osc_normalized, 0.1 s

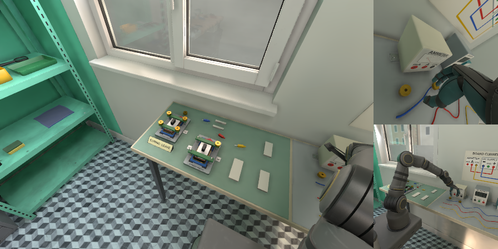R 491 -214 60, 0 0 -100, 57 -82 0, 37, tips 13 15 104, 18 65 105, 3 65 105. Base. Head 26 45. Camera 12 194 593, 63 31 -71, 44 -90 0

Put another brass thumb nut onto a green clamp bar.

[0.012, -0.073, -0.007, -0.003, 0.001, 0.027, 0.06, 0.000, 0.000, 0.000, 0.000, 0.000, 0.000, 0.000, 0.000, 0.000, 0.000, 0.000, 0.000, 0.000, 0.000]
